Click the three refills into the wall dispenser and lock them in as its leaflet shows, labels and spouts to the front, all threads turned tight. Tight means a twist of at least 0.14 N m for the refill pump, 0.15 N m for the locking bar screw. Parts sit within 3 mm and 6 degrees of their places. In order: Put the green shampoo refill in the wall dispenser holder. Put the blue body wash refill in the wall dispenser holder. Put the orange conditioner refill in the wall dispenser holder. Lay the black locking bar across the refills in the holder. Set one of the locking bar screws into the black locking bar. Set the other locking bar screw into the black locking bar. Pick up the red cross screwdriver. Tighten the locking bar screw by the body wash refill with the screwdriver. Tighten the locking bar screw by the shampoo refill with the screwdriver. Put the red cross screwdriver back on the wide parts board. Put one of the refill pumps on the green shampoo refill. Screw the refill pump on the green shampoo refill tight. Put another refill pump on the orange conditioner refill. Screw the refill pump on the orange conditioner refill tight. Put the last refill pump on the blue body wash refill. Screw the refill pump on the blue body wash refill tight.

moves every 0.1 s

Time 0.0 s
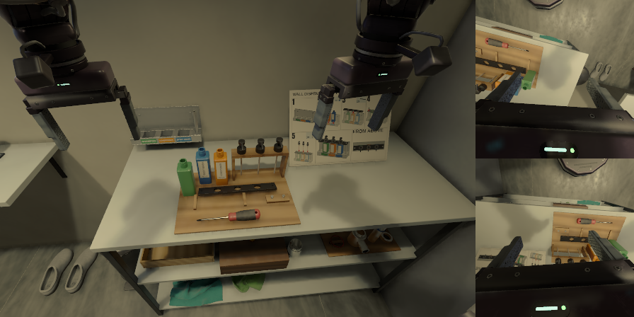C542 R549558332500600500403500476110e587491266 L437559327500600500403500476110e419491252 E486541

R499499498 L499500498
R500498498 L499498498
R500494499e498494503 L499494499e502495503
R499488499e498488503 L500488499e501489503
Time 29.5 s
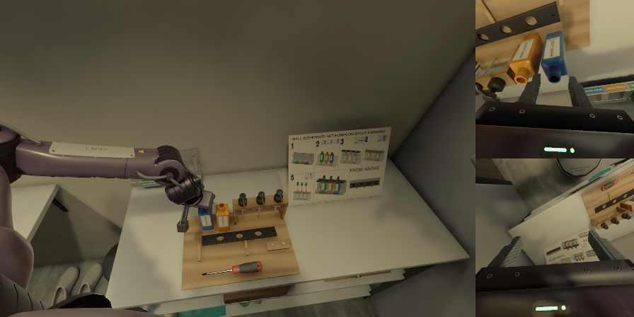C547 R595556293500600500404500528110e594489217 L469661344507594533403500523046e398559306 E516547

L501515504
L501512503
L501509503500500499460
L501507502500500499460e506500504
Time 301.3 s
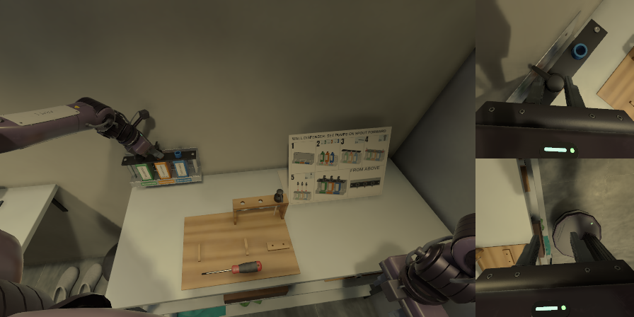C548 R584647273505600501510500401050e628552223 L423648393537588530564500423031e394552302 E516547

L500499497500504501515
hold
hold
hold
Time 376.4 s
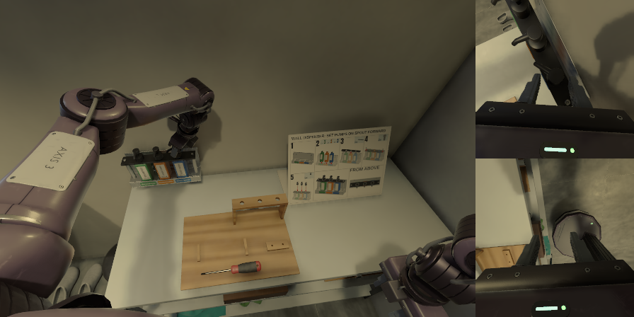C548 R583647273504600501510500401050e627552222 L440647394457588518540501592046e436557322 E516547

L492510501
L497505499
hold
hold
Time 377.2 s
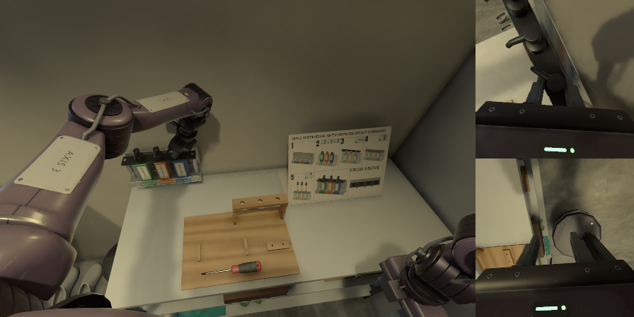C548 R583647273504600501510500401050e627552222 L439650395457588519540500592031e438559322 E516547

hold
L498499498500502500500
L498499498500516500500e478497498
L499499499500531500500
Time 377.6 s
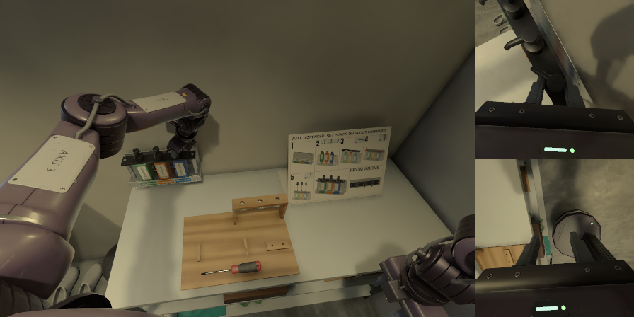C548 R583647273504600501510500401050e627552222 L439650395459588523549500587031e432557321 E516547

L499499499499544500500
L499499499499553500500
L500499499499556500500
L500499498499557500500
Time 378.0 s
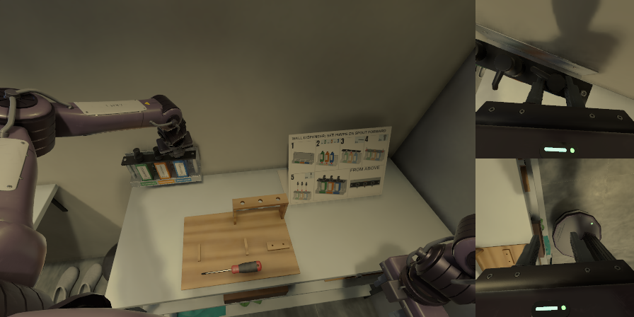C547 R584647273504600501510500401050e628552222 L440650396486588545595500530031e408551313 E516547

L500499498500558500500
L500499497500557500500
L500499497500555500500
L500499497500551501500e504510503
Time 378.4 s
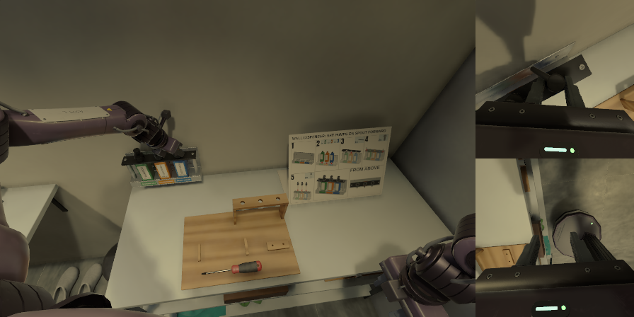C547 R584647273504600501510500401050e628552223 L441650396525588540585500447031e399549307 E516547

L500499497500538500500
L499499497500523500500
L499499497500512500500
L499499497500505500515
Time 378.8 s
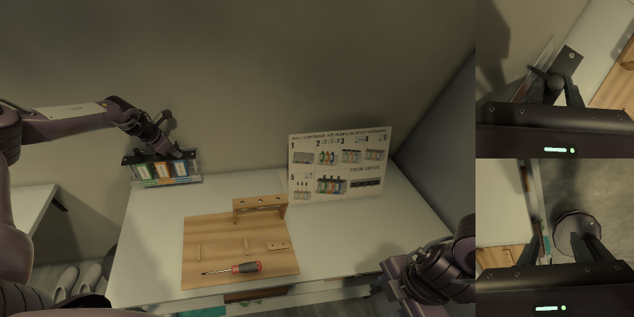C548 R583647273504600501510500401050e627552222 L441650395539588527557500418031e401552308 E516547

L499499497500502501500
hold
hold
L500499500500499500500
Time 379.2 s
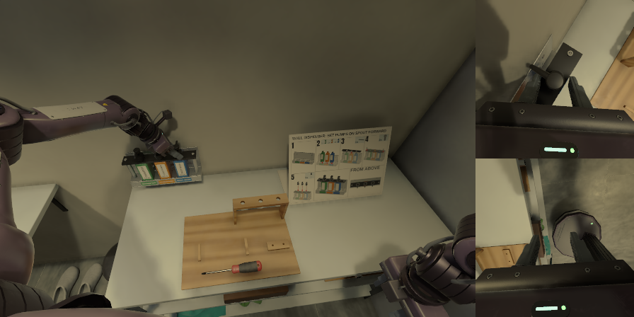C547 R584646273505600501510500401050e628552223 L441650395539588526555500417046e401551309 E516547

L500499500500486500500
L500499500500468500500
L499499499500454500500
L498499499501447500500
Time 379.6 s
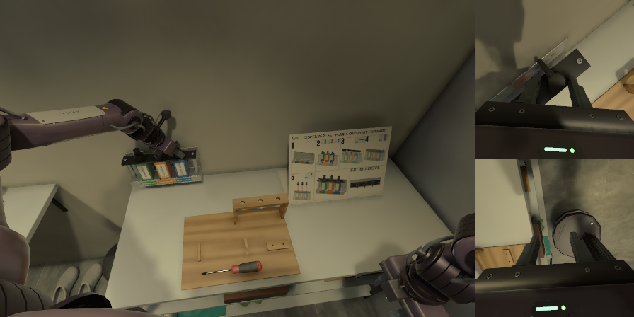C548 R584646273505600501510500401050e628552222 L441650395524589540585500448046e397553305 E516547

L498499499501444500500
L499499500500443500500
L499499500500442500500
L499499499500443501500
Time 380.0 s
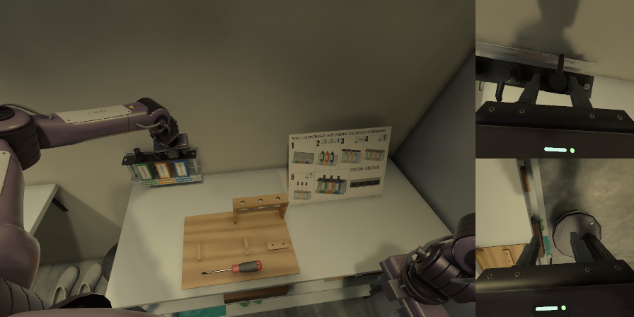C547 R584646274505600501510500401050e628552223 L440650396486588545595499531046e406556312 E516547

L499499498500446501500
L499499497500451501500e568513523
L499499496500462500500e560506516
L499498496500475500480e546505509
